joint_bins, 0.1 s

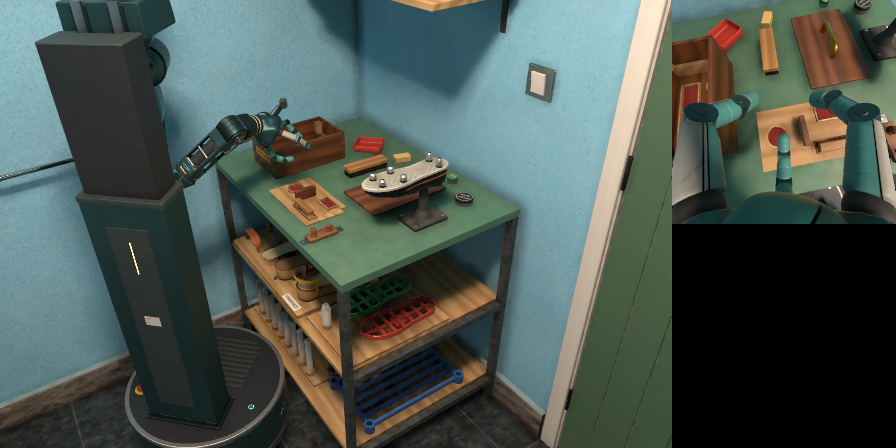R joints 70 -13 142 52 -69 101, 309 -297 162, 45 -61 -65, -88 -20 -42, 68, tips 0 -42 153, 36 21 153, -37 21 153. Torso joints 671. Base. Camera -1195 -806 913, 81 22 -55, 23 -97 -5

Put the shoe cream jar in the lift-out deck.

128 128 128 128 128 128 117 128 128 128 128 128 128 128 128 128 121 128 128 128
